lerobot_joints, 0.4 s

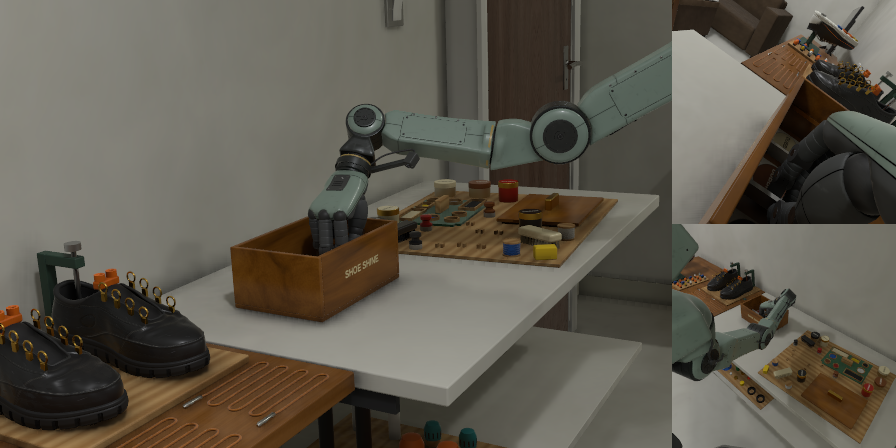R joints -13 54 45 40 -86 -68, 738 306 43, -4 9 -100, 10 99 9, 0, tips 20 48 148, 30 66 149, 9 66 149, -14 52 67. Torso joints 519. Base. Camera 85 1625 481, 44 -87 -24, -90 -44 -5
{"j1.pos": -13.5, "j2.pos": 53.7, "j3.pos": 45.2, "j4.pos": 40.1, "j5.pos": -86.1, "j6.pos": -68.2, "grip.pos": 0, "thumb_x.pos": 19.6, "thumb_y.pos": 48.1, "thumb_z.pos": 147.9, "index_x.pos": 29.8, "index_y.pos": 66.4, "index_z.pos": 149.5, "middle_x.pos": 9.1, "middle_y.pos": 66.0, "middle_z.pos": 148.5, "ring_x.pos": -14.3, "ring_y.pos": 51.6, "ring_z.pos": 67.3, "t1.pos": 519.2, "forward.pos": 0.0, "left.pos": 0.0, "turn_left.pos": 0.0}

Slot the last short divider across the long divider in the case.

{"j1.pos": -13.6, "j2.pos": 53.3, "j3.pos": 45.7, "j4.pos": 39.7, "j5.pos": -85.7, "j6.pos": -68.5, "grip.pos": 0, "thumb_x.pos": 22.5, "thumb_y.pos": 72.3, "thumb_z.pos": 137.8, "index_x.pos": 27.8, "index_y.pos": 54.4, "index_z.pos": 144.8, "middle_x.pos": 7.5, "middle_y.pos": 54.1, "middle_z.pos": 142.8, "ring_x.pos": -14.3, "ring_y.pos": 51.6, "ring_z.pos": 67.3, "t1.pos": 519.2, "forward.pos": 0.0, "left.pos": 0.0, "turn_left.pos": 0.0}
